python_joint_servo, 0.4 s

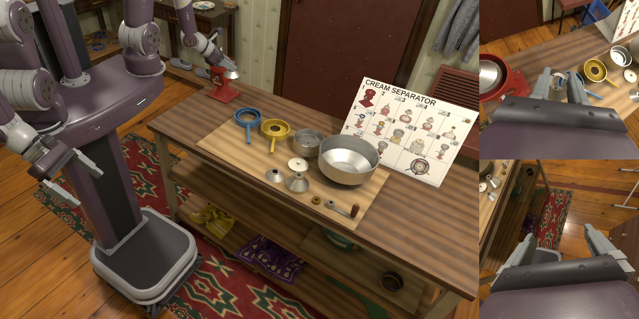R joints 58 -11 53 141 104 43 -4, 268 -252 310, 64 24 -73, 35 -94 0, 94. L joints 98 13 62 96 126 45 9, 132 577 253, 49 59 -64, 76 -64 0, 34. Torso joints 821. Base. Camera 900 -514 933, -41 61 -68, 83 56 1
right.servo_j([1.013, -0.196, 0.921, 2.455, 1.817, 0.757, -0.068])
right.gripper.move(0.094)
left.servo_j([1.711, 0.234, 1.086, 1.682, 2.197, 0.777, 0.153])
left.gripper.move(0.034)
torso.move(0.821)
base.move(0.000, 0.000, 0.000)

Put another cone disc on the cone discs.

left.servo_j([1.815, 0.251, 0.933, 1.632, 2.177, 0.644, 0.360])
left.gripper.move(0.032)
